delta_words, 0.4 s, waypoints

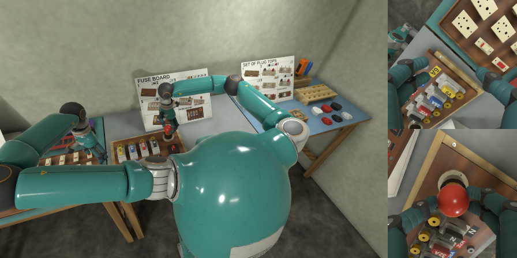R -88 749 718, 0 100 2, 81 1 -59, 35, tips 0 -27 145, 12 25 146, -12 26 146. L -364 685 481, -1 100 1, -88 -1 47, 61, tips 0 40 145, 12 -39 146, -12 -38 146. Base. Camera 856, 4 72 69, 100 -6 0

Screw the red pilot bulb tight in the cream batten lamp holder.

R up 14 tipaway 0 open 7t500497500i500503500m500503500 L open 1t500501500i500500500m500500500 B500500500
